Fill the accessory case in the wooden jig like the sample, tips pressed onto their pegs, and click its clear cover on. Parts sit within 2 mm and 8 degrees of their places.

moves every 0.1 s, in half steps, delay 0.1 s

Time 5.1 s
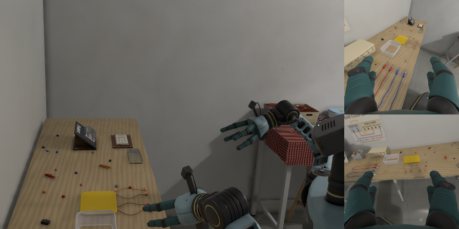C517 R557623599412541477481513597112t519434631i519566631m481566631r481434631e660648638 L507625477458544579584486553112t519566631i519434631m481434631r481566631e576650398

R502500500 L502498500
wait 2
R502498498
hold
L502500498
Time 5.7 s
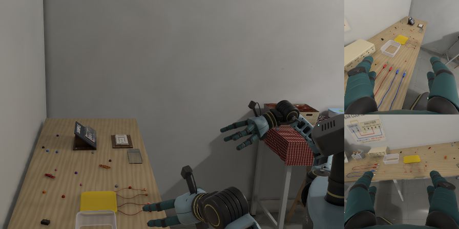C517 R557623599412541477481513597112t519434631i519566631m481566631r481434631e660648638 L507625478458544579584486553112t519566631i519434631m481434631r481566631e575650398

hold
hold
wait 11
R502498500 L502496500
R502490500e502492498 L502490500e500492500
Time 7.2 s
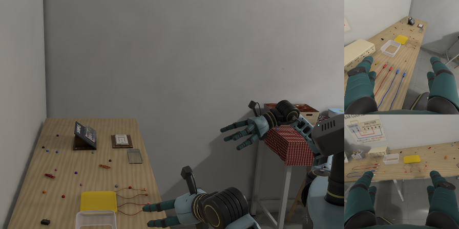C517 R557623599412541477481513597112t519434631i519566631m481566631r481434631e659648638 L507625477458544579584486553112t519566631i519434631m481434631r481566631e575650398

R502480500e502482498 L502480500e500480500
R502470498e502470498 L502468498e502468498
R504458499e498462502 L504458499e500462500
R504448499e493458505 L504448499e493460503
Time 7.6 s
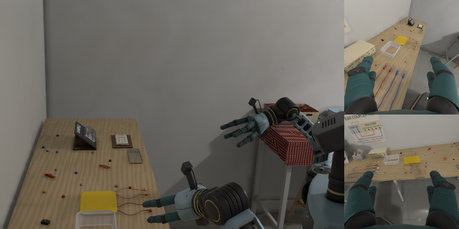C517 R557619599412541477481513597112t519434631i519566631m481566631r481434631e659645638 L507621478458544579584486553112t519566631i519434631m481434631r481566631e575648398

R502444500e489454506 L502444500e489458504
R502444500e493450503 L502444500e493454503
R502446500e495450503 L502446500e495450503
R502446498e500448500 L502446498e500448500
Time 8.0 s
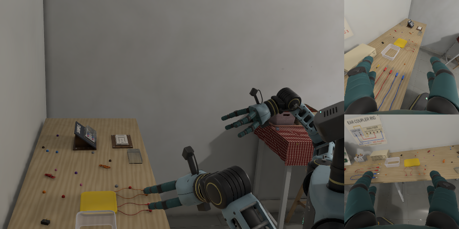C517 R557610599412542477481513597112t519434631i519566631m481566631r481434631e658638639 L507612478458544579584486553112t519566631i519434631m481434631r481566631e574641398

R502446498e500448500 L502446498e500448500
R502450498e502448500 L502448500e500450500
R502448500e502448500 L502448500e500448500
R502446500e502446498 L502446500e502444498
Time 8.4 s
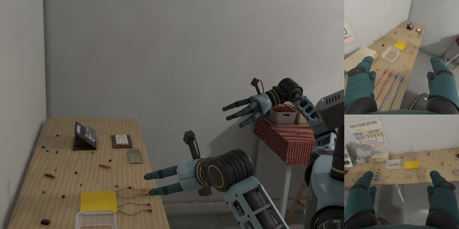C517 R557602599412541477481513597112t519434631i519566631m481566631r481434631e658629639 L507604477458544579584486553112t519566631i519434631m481434631r481566631e574632398

R502442500e500442500 L502442498e502442498
R502440498e500442500 L502440498e500442500
R502444498e500444500 L502444498e500444500
R502444498e500446500 L502444500e498446502
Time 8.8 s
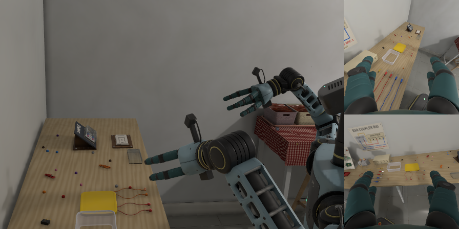C517 R557592599412541477481513597112t519434631i519566631m481566631r481434631e658620639 L507594477458544579584486553112t519566631i519434631m481434631r481566631e574623398

R502446500e500448500 L502446500e500448500
R504446501e500450500 L504446501e500450500
R504452501e502452498 L504452499e502452498
R502452498e502454500 L504452499e502454500
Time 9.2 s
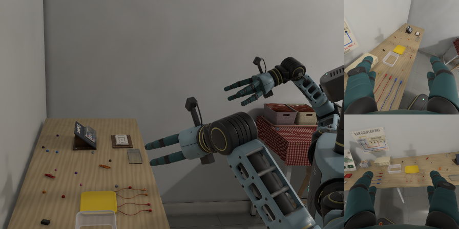C517 R557583599412542477481513597112t519434631i519566631m481566631r481434631e657611639 L507585478458544579584486553112t519566631i519434631m481434631r481566631e574614399

R502452498e500454500 L502452498e500454500
R502456498e500456500 L502454500e500454500
R502456500e500456500 L502456500e500456500
R502456500e500458500 L502456500e500458500
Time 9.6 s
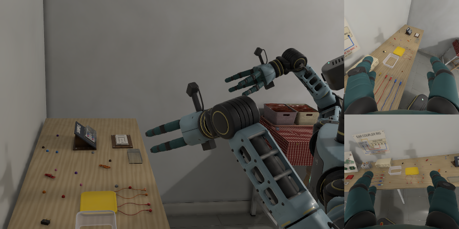C517 R557576599412541477481513597112t519434631i519566631m481566631r481434631e658603639 L507578478458544579584486553112t519566631i519434631m481434631r481566631e574606399

R504458501e502458500 L504458499e500458500
R504456499e500456500 L502454498e500456500
R504452499e500452500 L502452498e500452500
R502446498e500448500 L502446498e500448500
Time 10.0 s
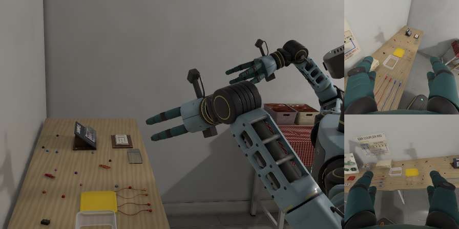C517 R557569599412541477481513597112t519434631i519566631m481566631r481434631e658596639 L507571477458544579584486553112t519566631i519434631m481434631r481566631e574599398

R502448498e502448500 L504448501e502448498
R502448500e500448500 L504446501e502446500
R504448501e502448500 L504448501e500448500
R504450501e507446497 L502450498e507444497
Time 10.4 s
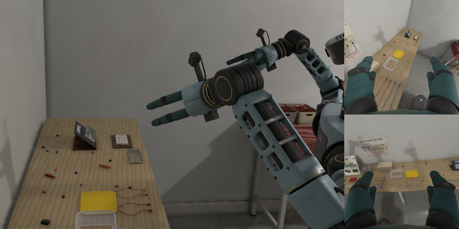C517 R557560599412541477481513597112t519434631i519566631m481566631r481434631e658588639 L507562478458544579584486553112t519566631i519434631m481434631r481566631e574591398

R502456498e516446493 L502458498e513444495
R502468498e513458495 L502468498e513454495
R502480498e507474497 L504478499e507472497
hold
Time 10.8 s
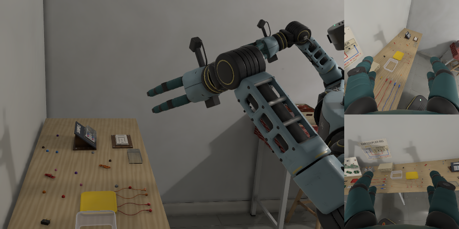C517 R557553599412541477481513597112t519434631i519566631m481566631r481434631e659579638 L507555477458544579584486553112t519566631i519434631m481434631r481566631e575581398

R502496500
hold
hold
hold
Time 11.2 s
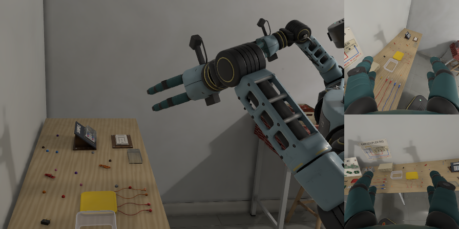C517 R557553599412541477481513597112t519434631i519566631m481566631r481434631e660578638 L507555478458544579584486553112t519566631i519434631m481434631r481566631e576580398

hold
B505501506
B514502517
B525503531
B535505543
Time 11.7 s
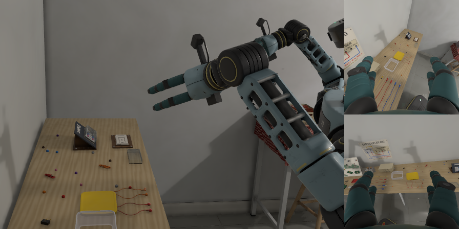C517 R555552598412541475479513597112t519434631i519566631m481566631r481434631e655578638 L507554475456544578583487554112t519566631i519434631m481434631r481566631e575580397

B544507554
B551509564
B556510571
B560511575
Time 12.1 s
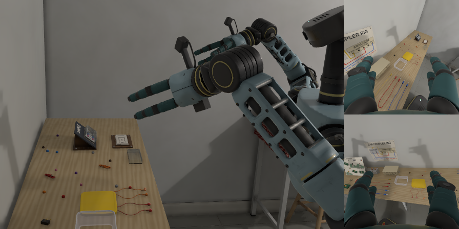C517 R525553587417541463465513593112t519434631i519566631m481566631r481434631e620578641 L496554459445544571574486566112t519566631i519434631m481434631r481566631e576580391

B561511577
B560511576
B557510572
B553509565
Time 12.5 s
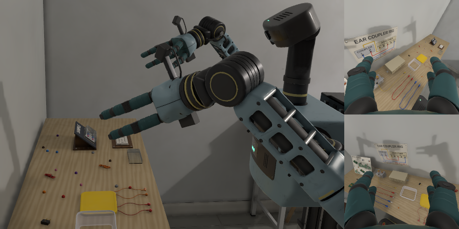C517 R486553563427542446446513583112t519434631i519566631m481566631r481434631e567578636 L485555431431544558558486580112t519566631i519434631m481434631r481566631e579580382

B546508557
B537506547
L508498502 B527504535
B517502521
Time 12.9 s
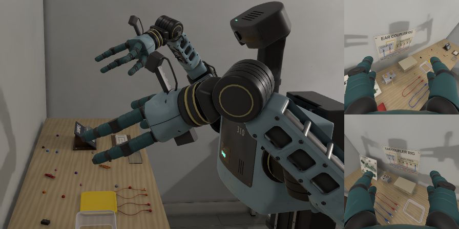C517 R461553538437542434433513573112t519434631i519566631m481566631r481434631e529578625 L481555408423544545544486589112t519566631i519434631m481434631r481566631e583580376

hold
hold
hold
hold
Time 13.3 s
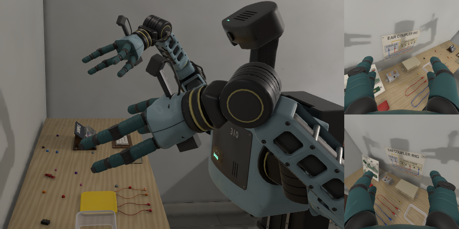C517 R456553532439541432430513570112t519434631i519566631m481566631r481434631e520578621 L482555403421544542541486590112t519566631i519434631m481434631r481566631e584580375

hold
hold
hold
hold
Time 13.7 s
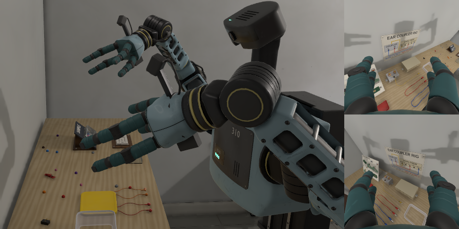C517 R456553532440542432430513570112t519434631i519566631m481566631r481434631e520578621 L481555403421544542541486590112t519566631i519434631m481434631r481566631e583580375

hold
hold
hold
R497508503502506498500t500502500i500498500m500498500r500502500
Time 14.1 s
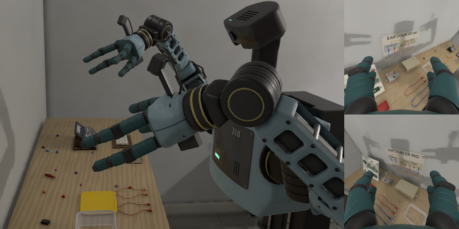C517 R456553533439541432430513570112t519434631i519566631m481566631r481434631e520578621 L482554403421544542541486590112t519566631i519434631m481434631r481566631e583580375

R490518506503514497500t500512500i500488500m500488500r500512500
R472540514508536491500
R454562523513558486500t500511500i500489500m500489500r500511500
R436588533517582479500t500511499i500490499m500490499r500510499
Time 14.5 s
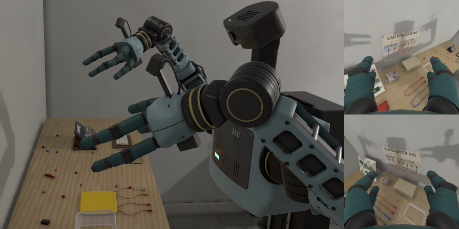C517 R454556533435544437436513575097t519444632i519557632m481557632r481443632e520577621 L482555403421544542541486590112t519566631i519434631m481434631r481566631e583580375

R424606541516596475500t500511497i500489499m500489499r500511499
R418626546510606472500t500511492i500489495m500489495r500511495
R418642548506610471500t500517483i500487487m500487487r500513487
R424662549504612470500t500515484i500483483m500483483r500517483e371564425
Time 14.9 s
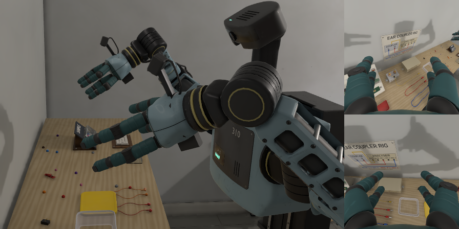C517 R442573540422558478480511597072t519457628i519545630m481545630r481455630e503579616 L482555403421544542541486590112t519566631i519434631m481434631r481566631e583580375

R428676548500610469500t500512487i500486484m500486484r500514484
R433688547497610469500t500504495i500490489m500490489r500510489e423556432
R435696545492608470500t500502497i500497495m500497495r500503495e438548437
R437700546488608471500t500502498i500498497m500498497r500502497e448538440
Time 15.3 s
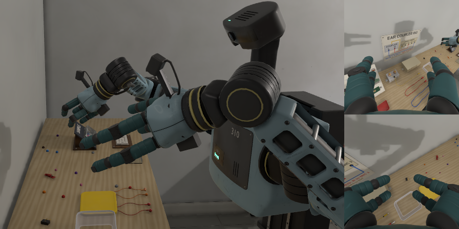C517 R428601549435573523543509590039t519473612i519528613m481528613r481472613e485589604 L482555403421544542541486590112t519566631i519434631m481434631r481566631e583580375

R437700546483608474500t500502499i500498499m500498499r500502499e454540439
R439696544478608479500t500506497i500491496m500491496r500509496
R440692542475606484500t500502499i500497499m500497499r500503499
R442682539472604490500t500504497i500493496m500493496r500507496
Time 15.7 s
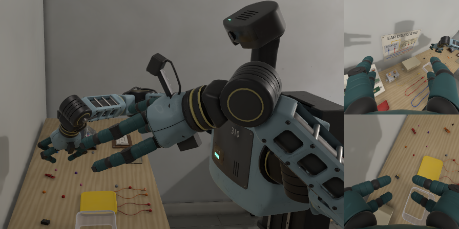C517 R418634556472584546588504547032t519476610i519525610m481525610r481475610e477596594 L482555403421544542541486590112t519566631i519434631m481434631r481566631e584580375

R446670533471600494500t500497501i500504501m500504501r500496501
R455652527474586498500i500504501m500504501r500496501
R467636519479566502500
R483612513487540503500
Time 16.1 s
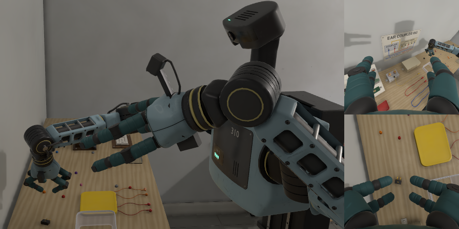C517 R409664562504592539600500490031t519476609i519523609m481523609r481477609e472605580 L482555403421544542541486590112t519566631i519434631m481434631r481566631e584580375

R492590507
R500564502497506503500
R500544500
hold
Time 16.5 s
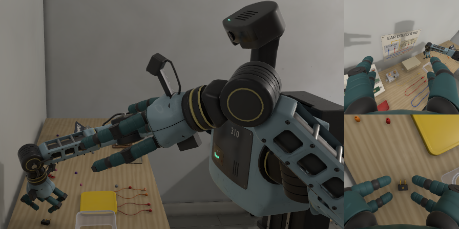C517 R406680563510594533596499472034t519475610i519525610m481525610r481475610e470610571 L482555403421544542541486590112t519566631i519434631m481434631r481566631e584580375

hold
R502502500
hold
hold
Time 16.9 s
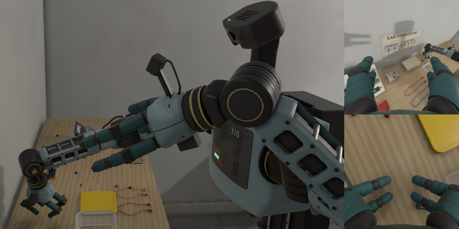C517 R406683563510594533596500472034t519475610i519525610m481525610r481475610e470611570 L482555403421544542541486590112t519566631i519434631m481434631r481566631e584580375

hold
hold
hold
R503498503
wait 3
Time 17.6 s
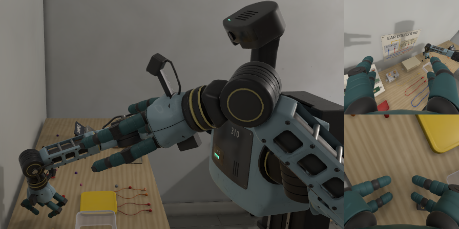C517 R406683563509594533596500472034t519475610i519525610m481525610r481475610e471611571 L482555403421544542541486590112t519566631i519434631m481434631r481566631e584580375

R508498491498502498500
R515498479497504493500
R525498460495506487500
R532500448494508482500
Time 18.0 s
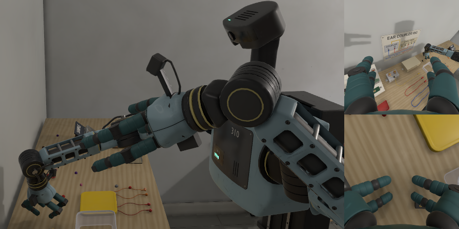C517 R408683561512594532596498471034t519475610i519525610m481525610r481475610e471611570 L482555403421544542541486590112t519566631i519434631m481434631r481566631e584580375

R535502444494508482500
R531504450494508482500
R524504464495506487500
R517502477
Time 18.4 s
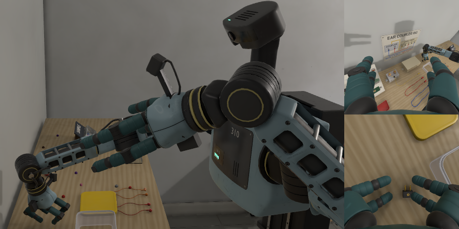C517 R413684552523593528594487467034t519475610i519525610m481525610r481475610e470612565 L482555403421544542541486590112t519566631i519434631m481434631r481566631e584580375

R510500490499502496500
hold
hold
hold
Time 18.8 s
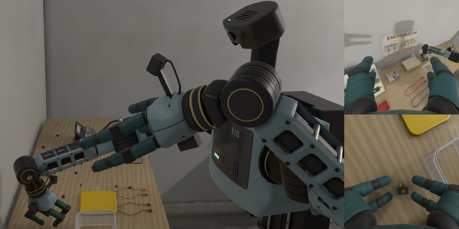C517 R414684550526593527593484466034t519475610i519525610m481525610r481475610e469612562 L482555403421544542541486590112t519566631i519434631m481434631r481566631e584580375

R508508502
R512516503498498500500
R512522503
R508522502
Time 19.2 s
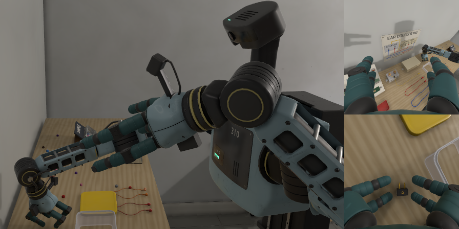C517 R415686550526593527593484467034t519475610i519525610m481525610r481475610e470613562 L482555403421544542541486590112t519566631i519434631m481434631r481566631e584580375

R504520501
R502514502
R497508503502500502500
R493504505503500505500
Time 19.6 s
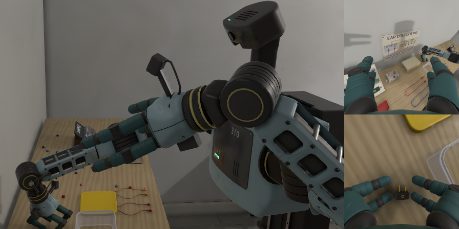C517 R416689550526593527593484467034t519475610i519525610m481525610r481475610e470614561 L482555403421544542541486590112t519566631i519434631m481434631r481566631e584580375

R487502505504500511500
R482500508505500515500
R479502510506500518500
R479502510506500518500
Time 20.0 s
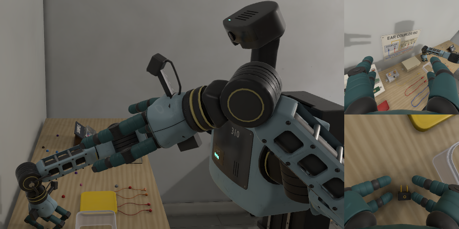C517 R413690551520594529594490467034t519475610i519525610m481525610r481475610e470614561 L482555403421544542541486590112t519566631i519434631m481434631r481566631e584580375

R486502507507500516500
R490502506505500513500
hold
R499502504
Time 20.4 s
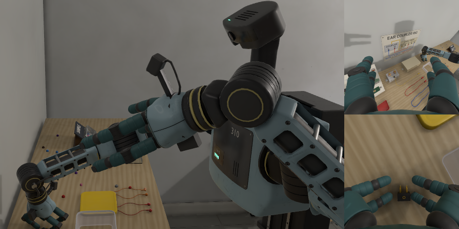C517 R410690552512594532594499466034t519475610i519525610m481525610r481475610e470614563 L482555403421544542541486590112t519566631i519434631m481434631r481566631e584580375

hold
hold
hold
R504500499t500511499i500489499m500489499r500511499
R509500498t500502499i500498499m500498499r500502499
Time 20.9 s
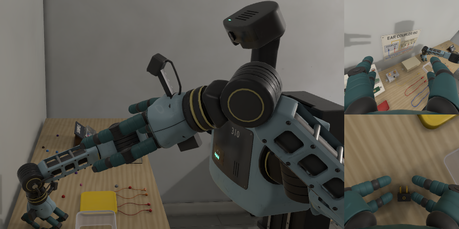C517 R410690552511594532594500466034t519475610i519525610m481525610r481475610e470614563 L482555403421544542541486590112t519566631i519434631m481434631r481566631e584580375

R509500498t500504498i500494497m500493497r500506497
Rt500505497i500491495m500491495r500509495
R504498501t500508496i500489494m500489494r500511494
Ri500492496
